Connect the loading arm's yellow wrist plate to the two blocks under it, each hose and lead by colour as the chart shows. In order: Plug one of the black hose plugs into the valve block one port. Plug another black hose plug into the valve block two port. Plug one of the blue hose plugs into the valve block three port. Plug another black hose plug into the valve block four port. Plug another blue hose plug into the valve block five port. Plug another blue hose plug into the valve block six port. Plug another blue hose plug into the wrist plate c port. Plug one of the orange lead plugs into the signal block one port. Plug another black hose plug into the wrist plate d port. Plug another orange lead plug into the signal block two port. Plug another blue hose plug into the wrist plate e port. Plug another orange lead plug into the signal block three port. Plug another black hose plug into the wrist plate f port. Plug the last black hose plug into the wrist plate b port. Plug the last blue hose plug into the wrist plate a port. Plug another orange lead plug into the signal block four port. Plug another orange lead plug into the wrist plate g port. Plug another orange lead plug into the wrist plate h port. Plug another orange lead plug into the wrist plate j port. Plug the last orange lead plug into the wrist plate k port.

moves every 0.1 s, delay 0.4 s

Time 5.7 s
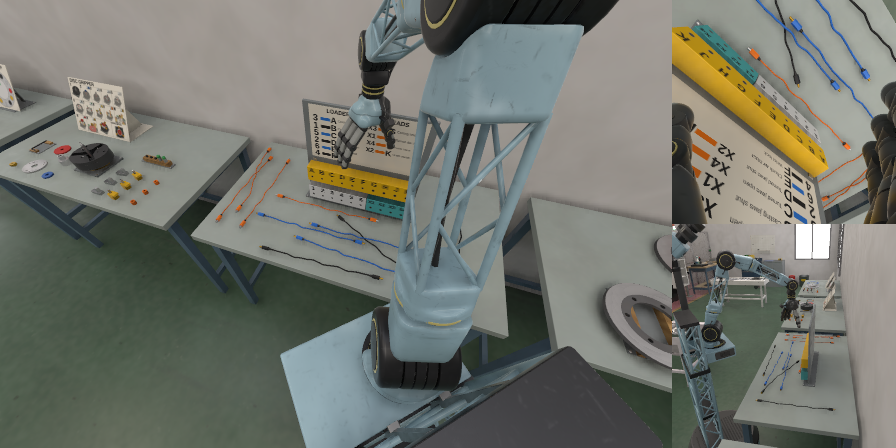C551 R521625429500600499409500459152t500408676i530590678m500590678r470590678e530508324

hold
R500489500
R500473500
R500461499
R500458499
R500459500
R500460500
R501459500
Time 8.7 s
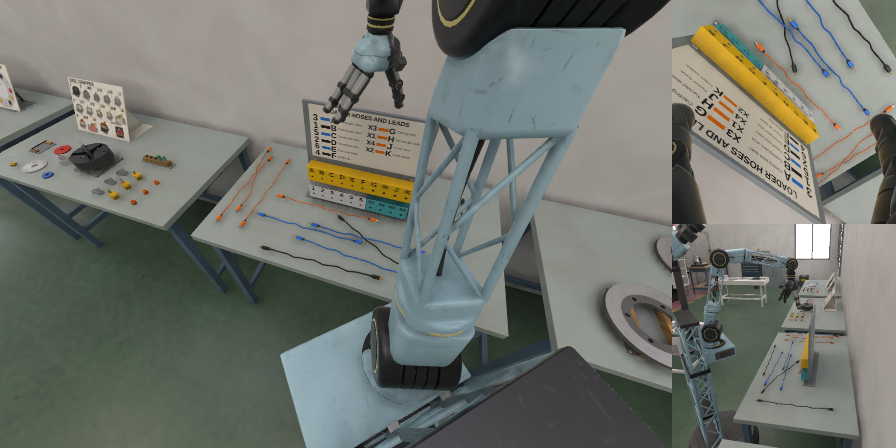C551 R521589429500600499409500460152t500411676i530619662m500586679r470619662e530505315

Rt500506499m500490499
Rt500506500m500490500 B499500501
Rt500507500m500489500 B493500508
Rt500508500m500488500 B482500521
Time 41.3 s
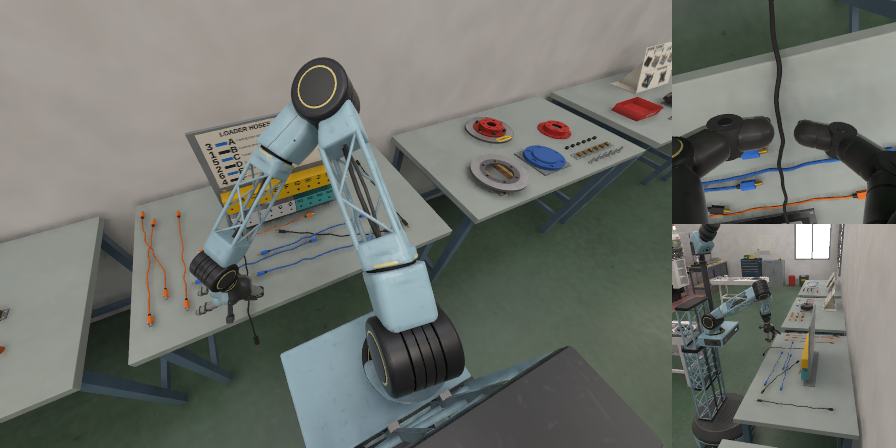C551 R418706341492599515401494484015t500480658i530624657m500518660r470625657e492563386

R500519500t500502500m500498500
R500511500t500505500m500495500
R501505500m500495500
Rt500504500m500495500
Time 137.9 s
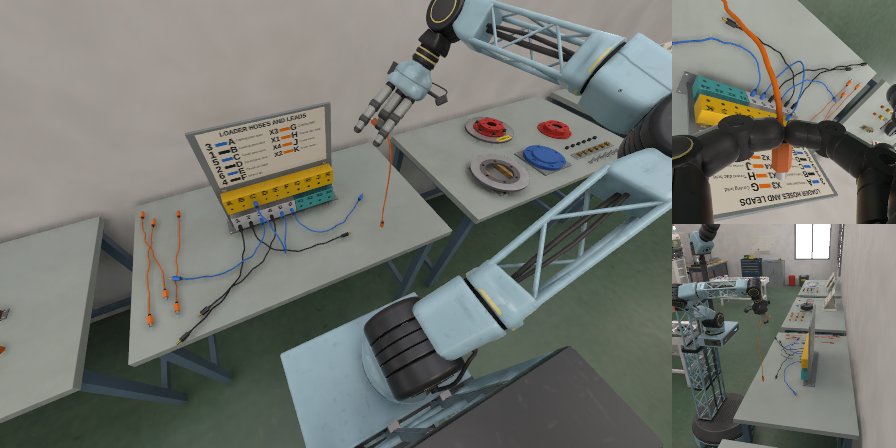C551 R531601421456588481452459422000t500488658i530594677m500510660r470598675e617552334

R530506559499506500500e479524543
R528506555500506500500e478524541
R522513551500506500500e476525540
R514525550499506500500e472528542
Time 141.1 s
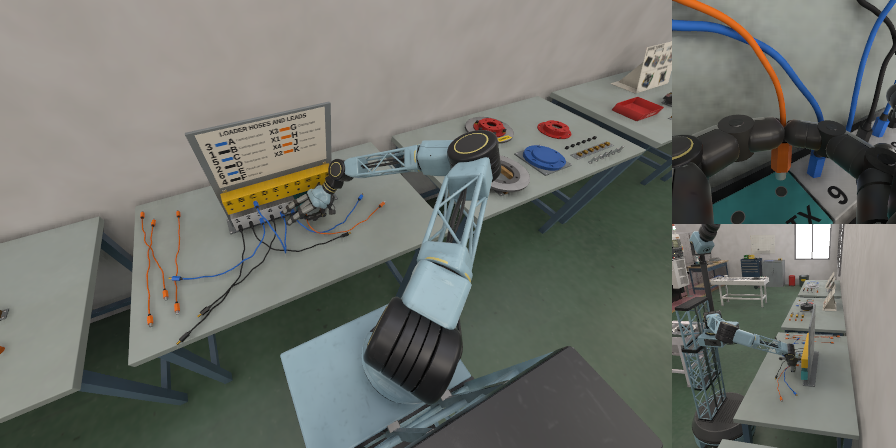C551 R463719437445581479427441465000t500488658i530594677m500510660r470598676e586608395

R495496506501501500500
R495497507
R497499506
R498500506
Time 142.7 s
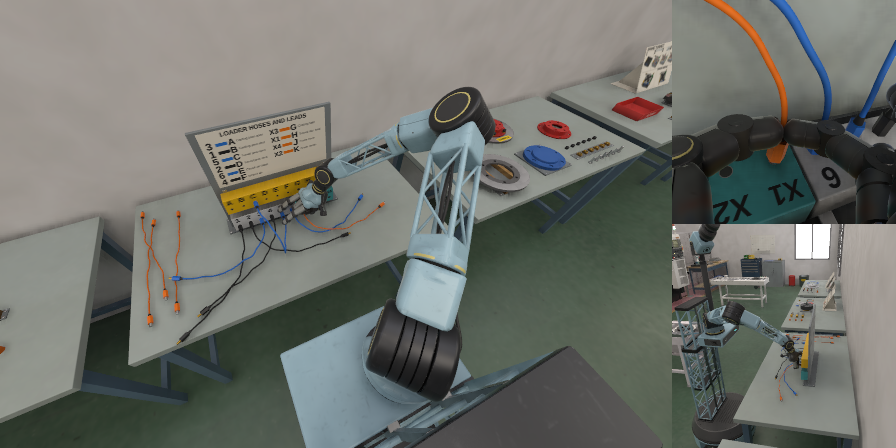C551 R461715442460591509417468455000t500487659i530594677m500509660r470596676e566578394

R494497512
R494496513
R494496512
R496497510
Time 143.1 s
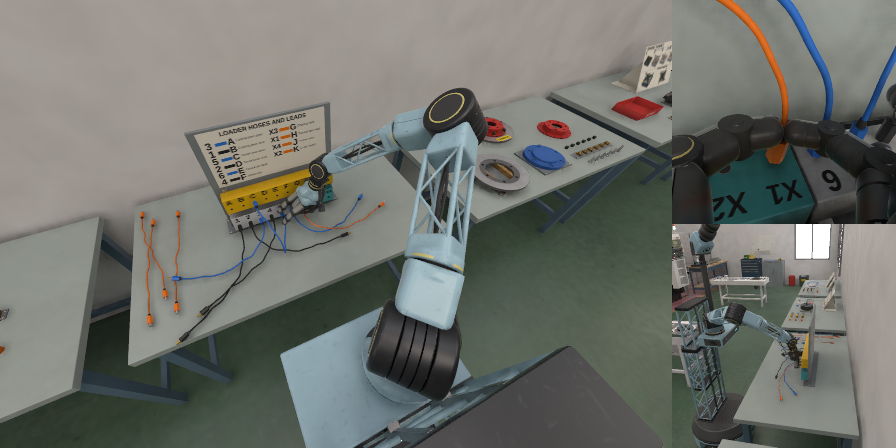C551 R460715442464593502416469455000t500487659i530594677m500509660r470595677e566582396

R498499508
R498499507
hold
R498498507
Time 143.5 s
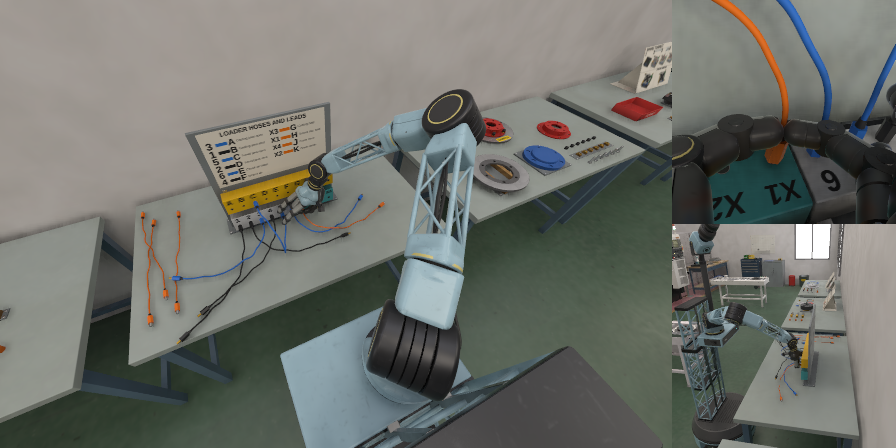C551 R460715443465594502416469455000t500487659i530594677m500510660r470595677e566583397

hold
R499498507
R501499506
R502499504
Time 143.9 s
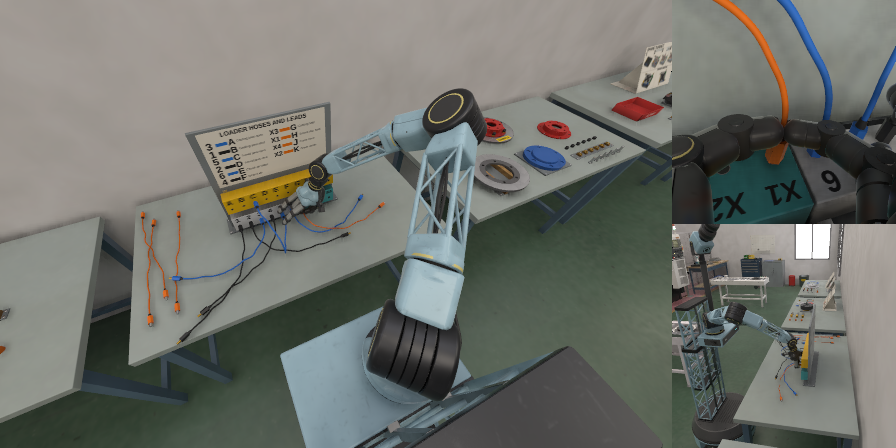C551 R460716442464593502416469455000t500487659i530594677m500510660r470595677e566582396

R502499505
R502499507
R500498509
R499497511
R499498509
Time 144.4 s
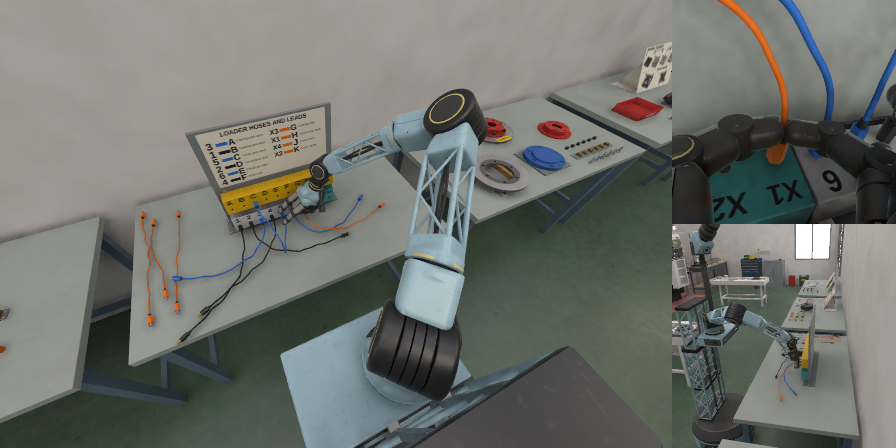C551 R461716442464593502417469455000t500487659i530594677m500510660r470595677e567582396

R500499509
R498500508
R496499507
R496497507
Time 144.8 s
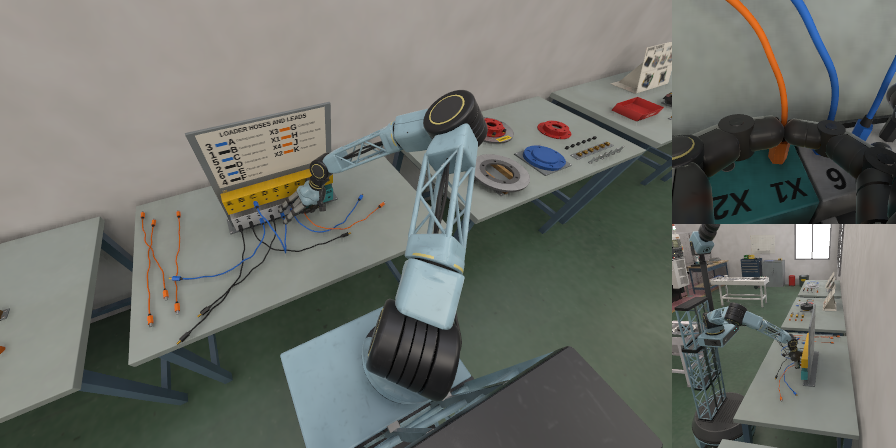C551 R461716443464593502417469454000t500488659i530594677m500510661r470595677e567583396

R498495507
R499496504
R500498502
hold
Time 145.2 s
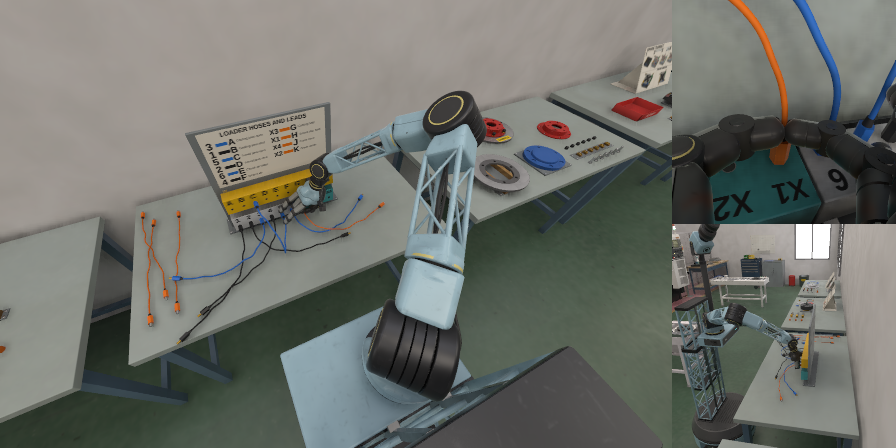C551 R461716444464593502417469454000t500488659i530594677m500510661r470595677e566583397

hold
R500498501i500501499m500468475r500500499
R500498500t500515488i500508496m500476482r500508496
R500498499t500502495i500517491m500493493r500520488
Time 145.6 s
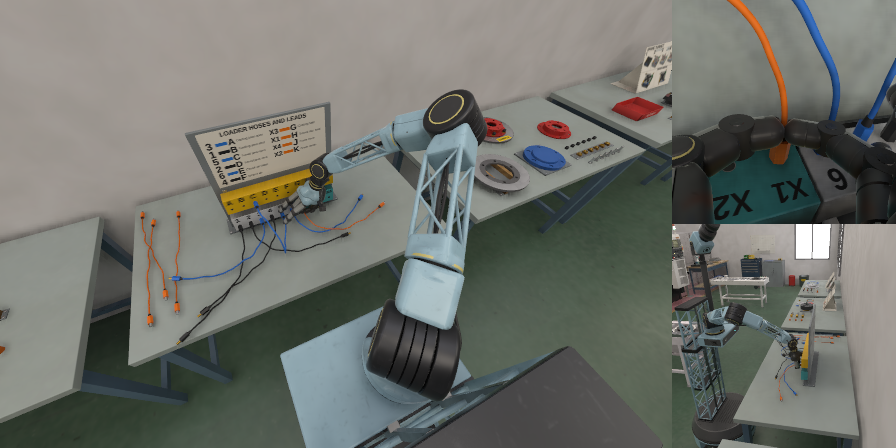C551 R461716443464593502417469454000t500488659i530594677m500510661r470595677e567583396

R501498499t500493498i500522487m500506498r500528482
R501497499t500492498i500519487m500509499r500522484
R502495498t500493500i500514489m500510501r500512491
R503488495t500496500i500510492m500505501r500505496
R505479493501500499500t500499500e509486491
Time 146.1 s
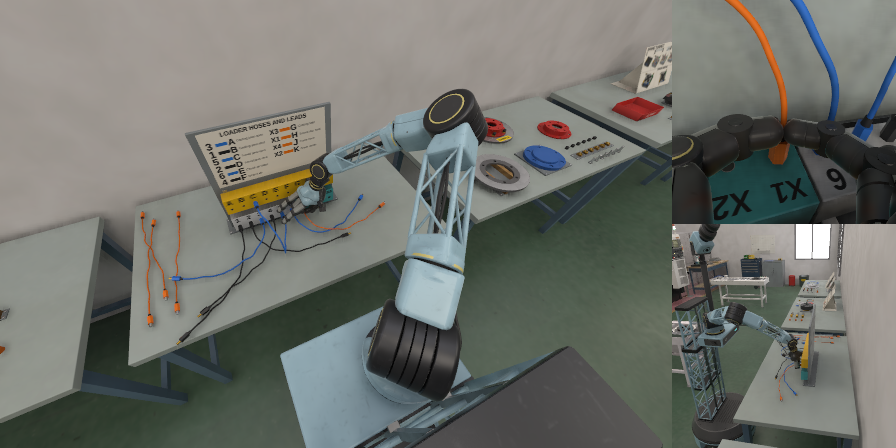C551 R461716443464593502417469454000t500486659i530606671m500510660r470607670e567583396

R509466490504498496500e508472484
R513457487507496493500m500499500
R515454484508500490500e492444471
R517455484509509489500e490445468
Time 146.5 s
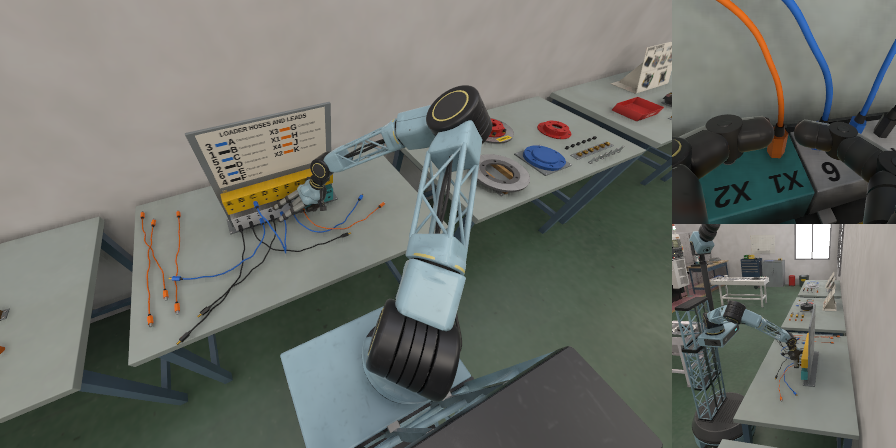C551 R462711441464593503416470454016t500480657i530625657m500519660r470625657e569578393

R518462486509516490500e486449468
R518472487508519493500e478451468
R517480488508519495500e471454469
R518485488507521497500e471460470
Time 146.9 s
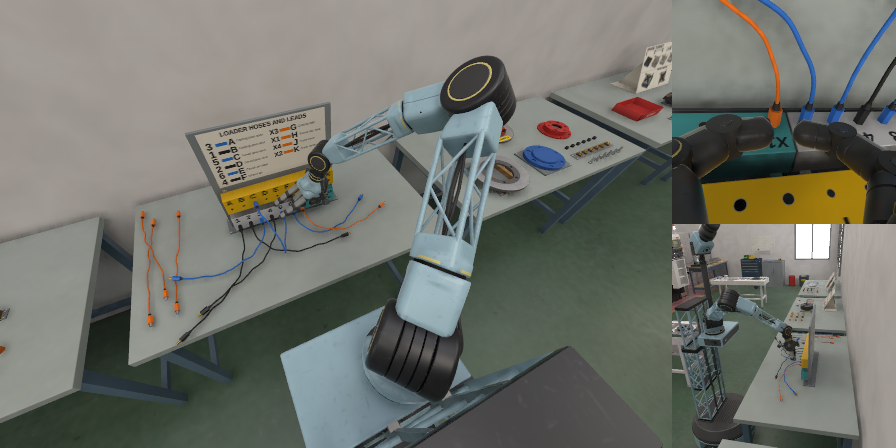C551 R468695437474596513414483452015t500480657i530625657m500518660r470625657e568563385

R521489487506523499500e476467473
R523495487505526502500e476472475
R525500487503528504500e472474476
R525505486501531505500
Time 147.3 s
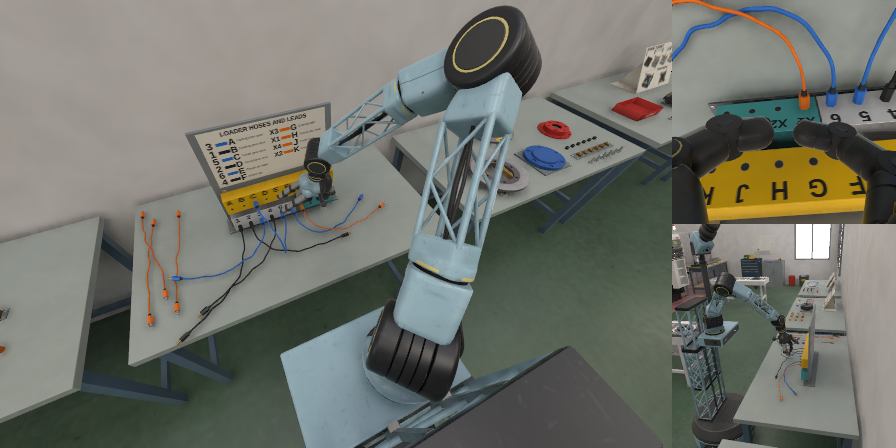C551 R476684432489595530403496476015t500480657i530625657m500518660r470625657e560542372

R525510487498533506500
R525517489496535506500
R522524491493536506500e504514516
R518528492490536505500e508521524
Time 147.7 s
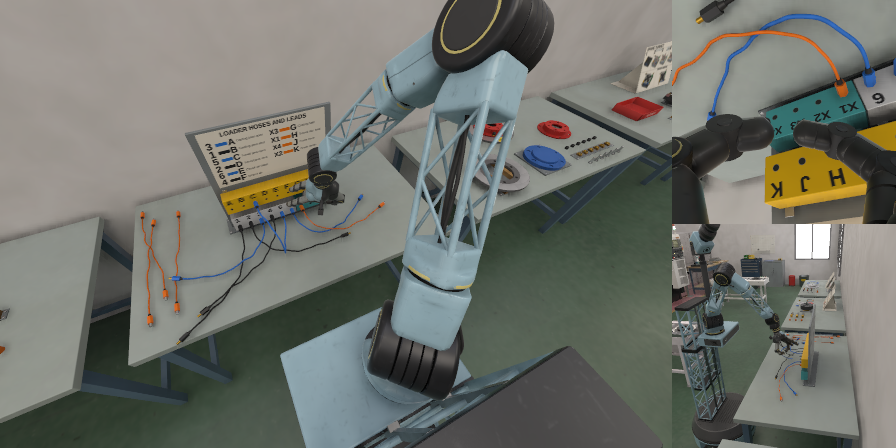C551 R486682427499592538401493514015t500480657i530625657m500518660r470625657e549529361

R516532494488535506500e512527528
R514534495489533506500e513528529
R511534495492526503500e506526526
R508528496496516500500e498520520
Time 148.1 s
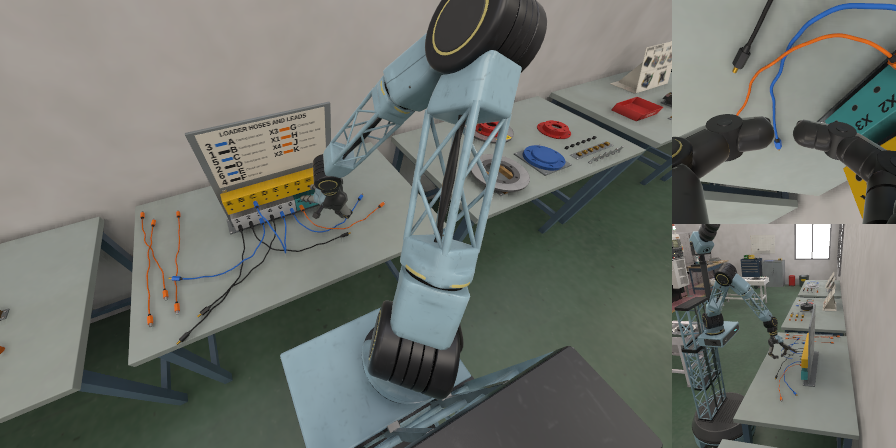C551 R496690422508595530422487562015t500480657i530625657m500518660r470625657e547530362

R504516497499507500500e496510510
R501504499500502500500e498502502
R502500500
R501500500
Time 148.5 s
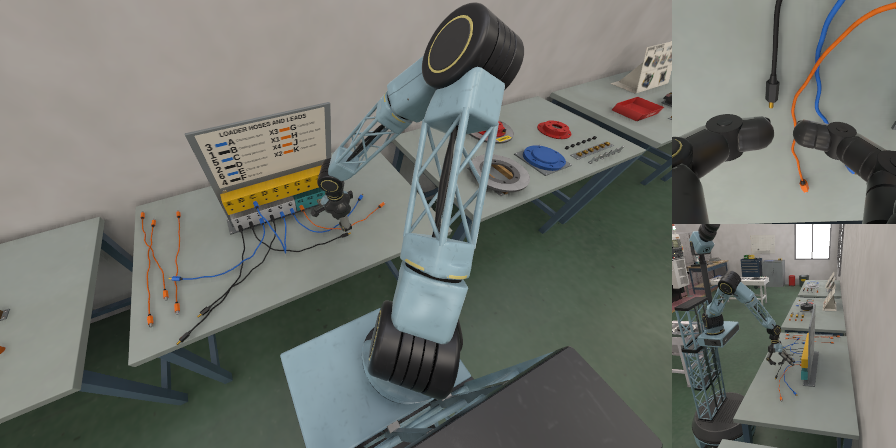C551 R502705419512599512458494590015t500480657i530625657m500518660r470625657e551543375

hold
R499499499
hold
R500500499
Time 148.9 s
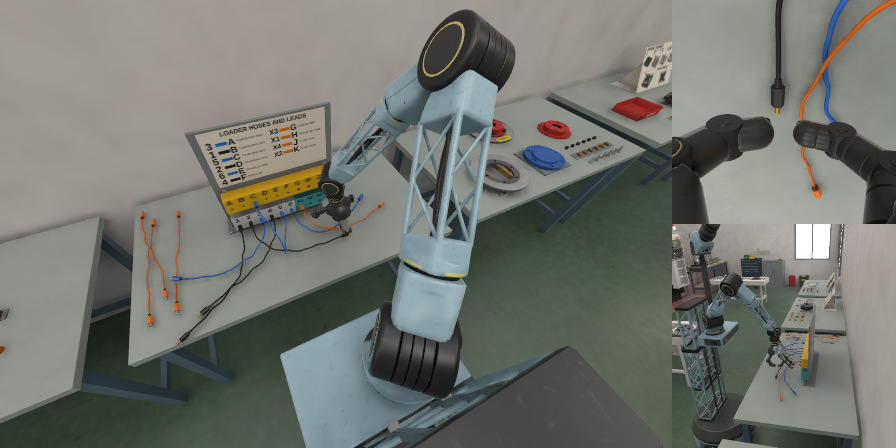C551 R502706419512599512459494591015t500480657i530625657m500518660r470625657e550543375

hold
hold
hold
R500520499
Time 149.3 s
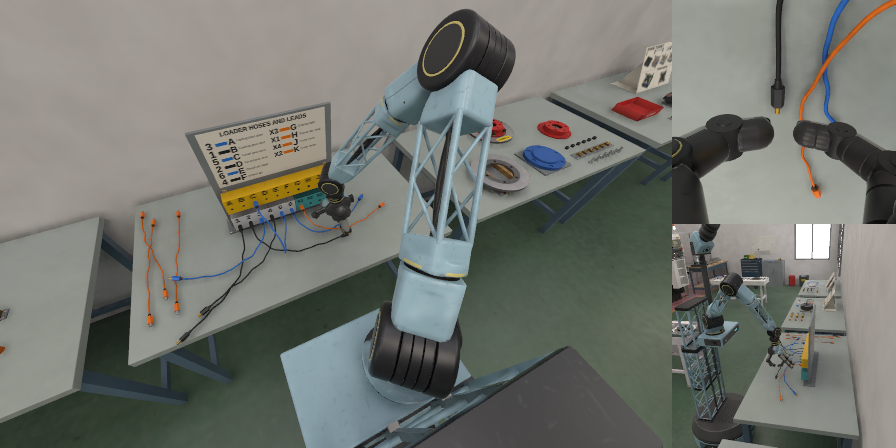C551 R502706418512599512459494591015t500480657i530625657m500518660r470625657e550543375

R501540499500499499500e489526525
R500546500e488531528
R500538500501499500500e490526522
R500526499e492519515
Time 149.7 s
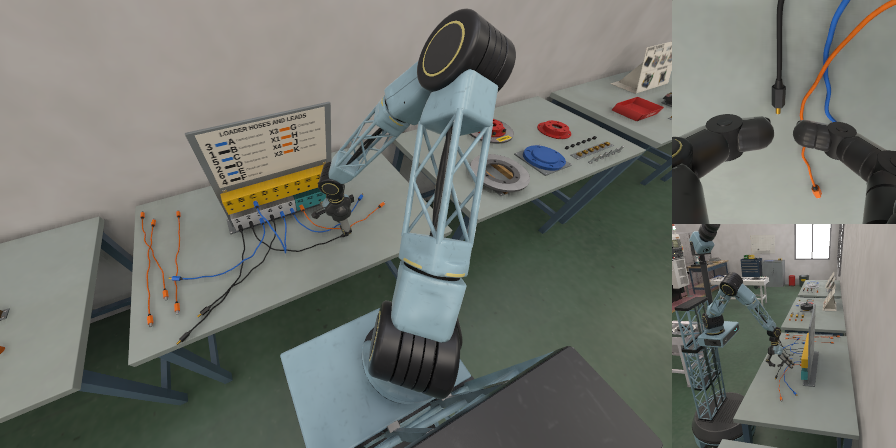C551 R502709418512599512460494591015t500480657i530625657m500518660r470625657e549545377

R500518499t500501500m500499500e494514510
R499511500t500505500m500495500
R500506500
Rm500495500
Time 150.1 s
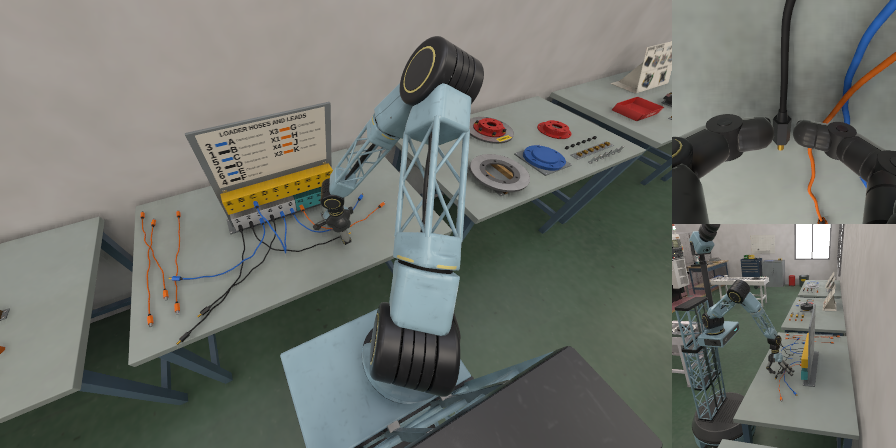C551 R503724418512598512458494591015t500480657i530625657m500518660r470625657e546554385

Rt500503500m500495500
Rt500499500m500499500
Rt500507496i500497502m500488493r500498502
Rt500514491i500494505m500477484r500494505
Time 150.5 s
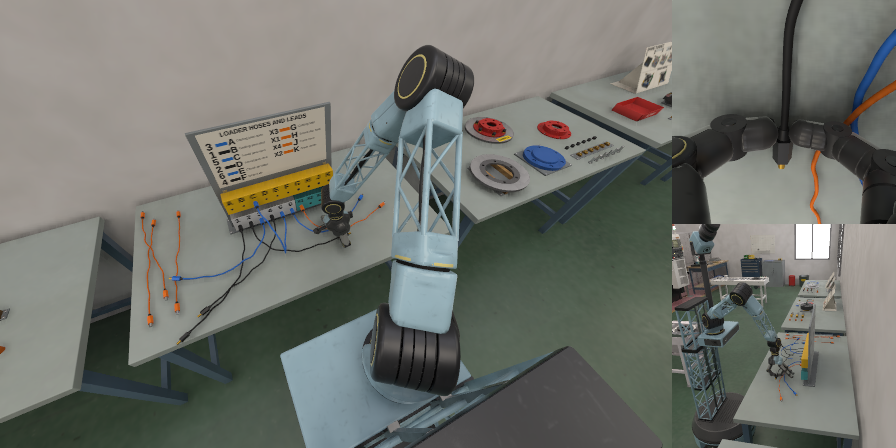C551 R502728418512598513458494591006t500484657i530625657m500513660r470625657e544558388

R500498500t500520487i500492506m500470477r500492506
R500495499i500492506m500472480r500492506
R498486497500499500500t500519488i500492506r500492506
R495475494500497499500i500492505r500492505
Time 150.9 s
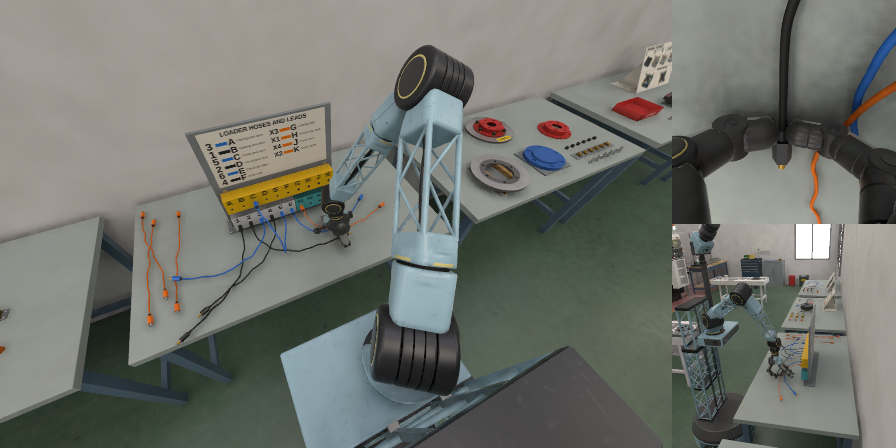C551 R502728418512598513458494591003t500484657i530623658m500510659r470624658e544558388

R486465485501490497500t500519488i500492505m500471479r500492505e492472480
R475459474502483495500i500492505r500492505e483466475
R467459464502477495500t500517490i500492505m500473481r500492505e477464471
R464462459502473496500t500515491i500493504m500476483r500492505e476465469
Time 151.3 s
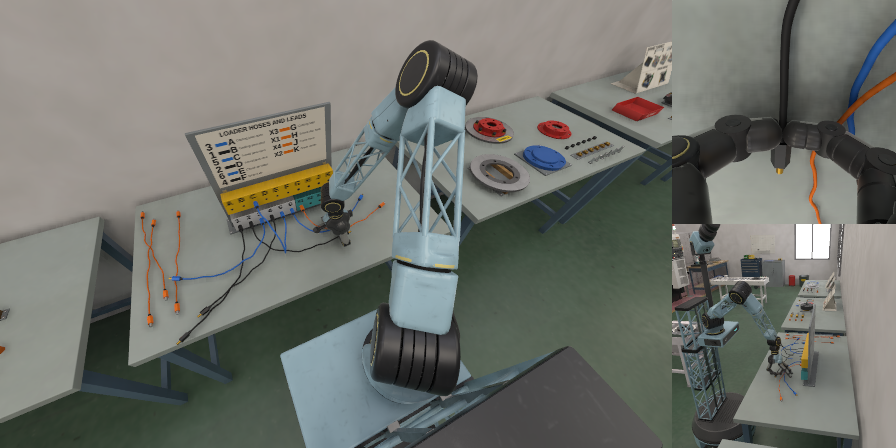C551 R502724417512598513457494590000t500486657i530614665m500509658r470614666e544556387

R464465458502470496500t500513492i500494504m500479486r500494503e478468469
R463466460502469496500t500511494i500498501m500481489r500499501e481471469
R461467465502469497500t500509495i500502499m500485491r500503498
R459468472502469497500t500507496i500506497m500488493r500506497
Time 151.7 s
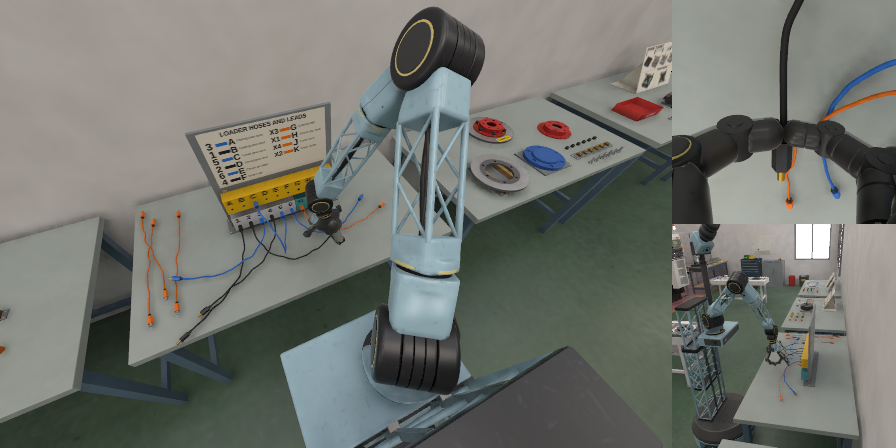C551 R491708406514597519435494575000t500487657i530604671m500509659r470604672e538542377

R455470488501468499500t500506497i500508496m500489494r500507496
R453473505499469501500t500507496i500507496m500488493r500507496e504493492
R459480520497473503500i500504497e517504507
R468487529495477505500t500508495m500487492r500503498
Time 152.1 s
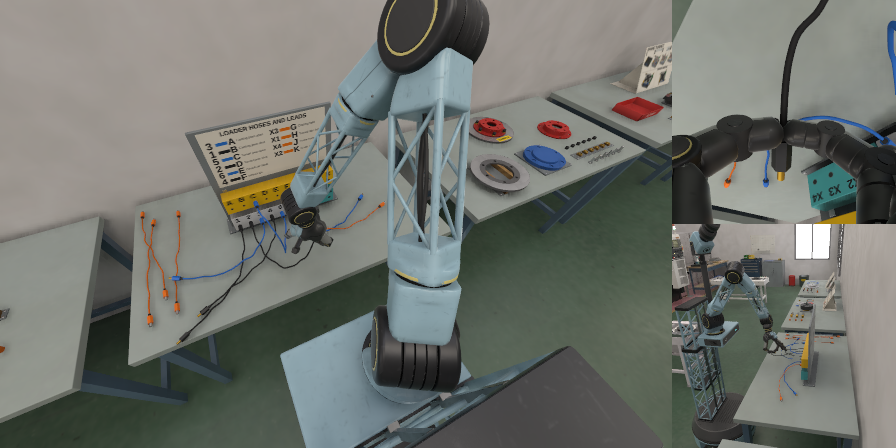C551 R475693391508596528408496539000t500487658i530602673m500509660r470602673e530529363

R472491532494480506500
R474494532493482507500t500509495m500485491
R476497531493483508500
R478499531492484508500t500510494i500499501m500484490r500499501e530538534
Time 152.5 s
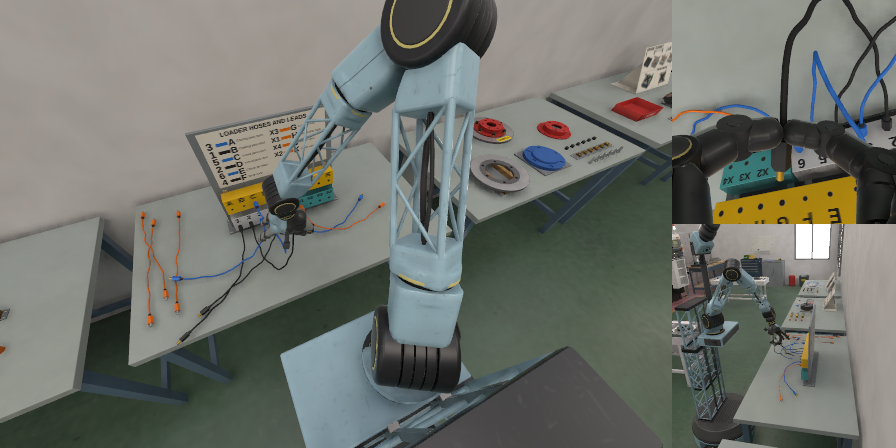C551 R456683395493596526400495494000t500487658i530610668m500509660r470610668e532527360

R477504532492485509500e519538533
R472516534493487511500t500511494i500498501m500483489r500498501e508543535
R472526534494490510500e497542534
R479524531497494506500t500512493i500498501m500481488e489532525
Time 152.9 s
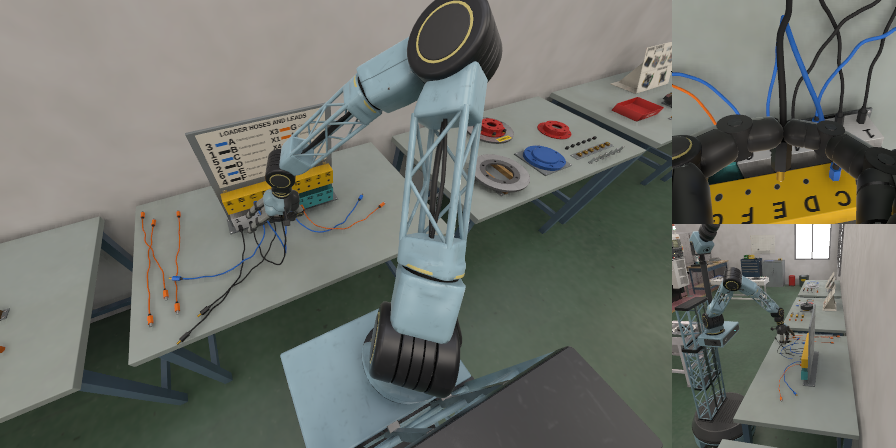C551 R445681407479597512406484470000t500487658i530610668m500509660r470611668e545541374

R486515522i500498501m500480487r500498501
R494506510
R498502503t500513492i500498501m500479486r500497502
hold
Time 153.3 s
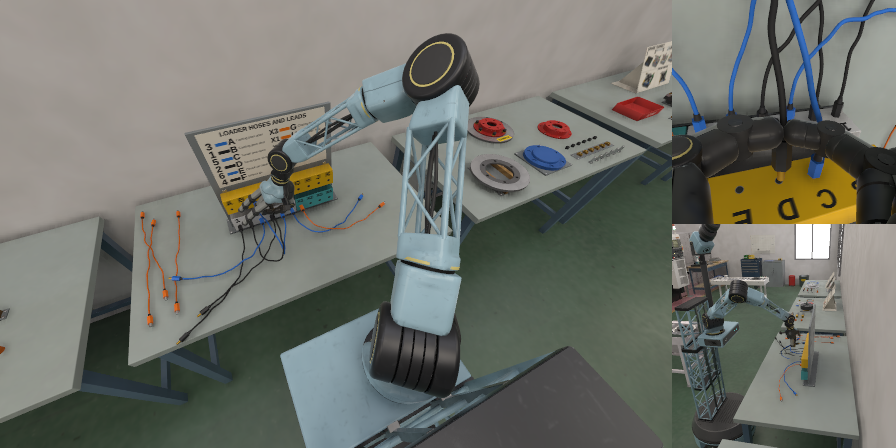C551 R435688419468595499414470459000t500487658i530608669m500509660r470608669e546554385

Rt500514491i500498502m500478485r500498501
Ri500498502m500477484r500498501
hold
R500500501497499502500t500515490i500497501m500476483r500498501
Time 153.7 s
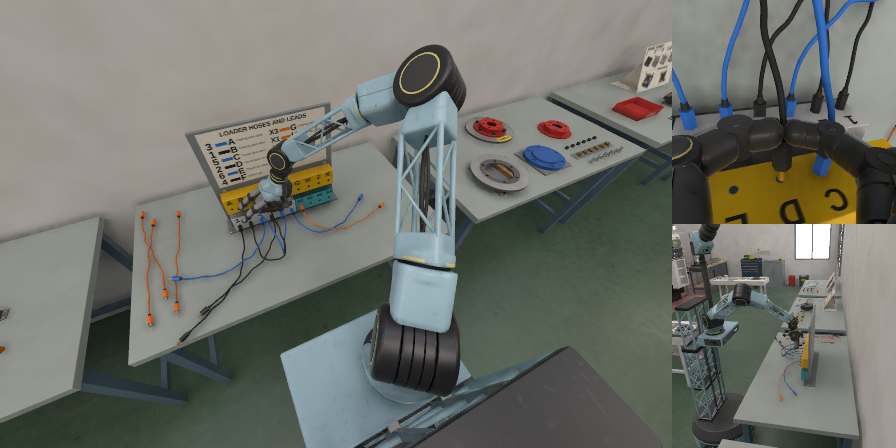C551 R432691423467594499415469458000t500487658i530606670m500509660r470606671e543559389

R500501502493497503500
R501502503490496504500t500516490i500498501m500474482r500498501
R501501504490496505500
R499501504491496505500t500517489i500498501m500473481r500498501
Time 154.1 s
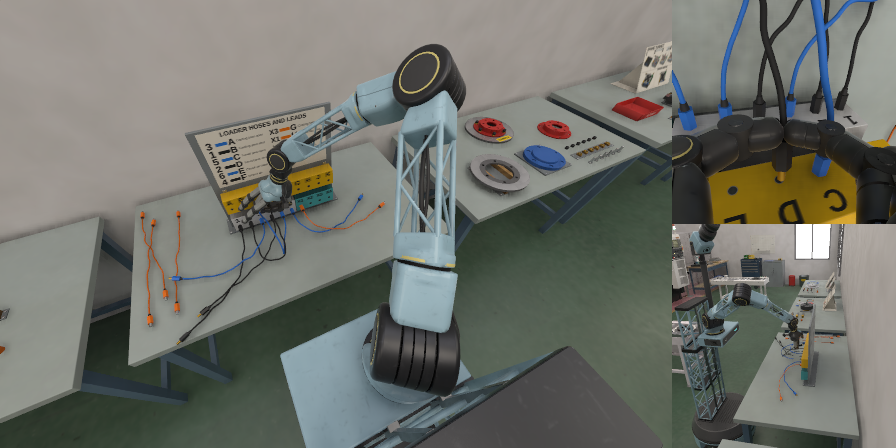C551 R432691423466594498415468458000t500487658i530604672m500509660r470604672e545561390

R499501505493496504500t500518488m500472480r500497502
R498501505495497502500
R498500505t500519487i500498501m500471478r500497501
R498500505
